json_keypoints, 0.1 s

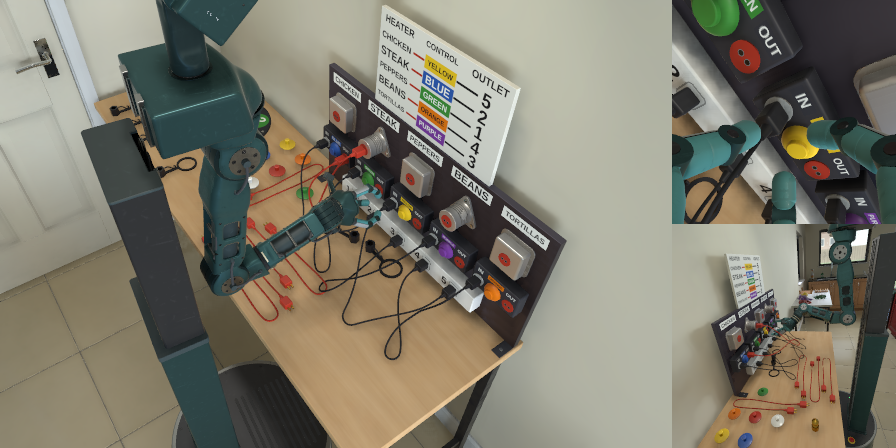R 471 91 220, 91 11 -40, 30 -84 46, 39, tips 0 -28 153, 24 14 152, -24 14 152. Base. Camera -145 -804 1308, 33 59 -73, 88 -48 1
{"arm": {"points": [361.6, 77.5, 268.1, 461.9, 115.7, 206.9, 479.8, 66.5, 233.9], "thumb": [0.0, -27.8, 152.8], "index": [23.8, 13.7, 152.3], "middle": [-24.2, 14.0, 152.4]}, "base": [0.0, 0.0, 0.000]}

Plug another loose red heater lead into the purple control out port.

{"arm": {"points": [357.2, 77.6, 269.5, 457.7, 116.1, 208.6, 475.7, 66.3, 236.0], "thumb": [0.0, -27.4, 152.8], "index": [24.4, 14.5, 152.2], "middle": [-24.3, 14.1, 152.3]}, "base": [-26.2, 0.0, 0.000]}
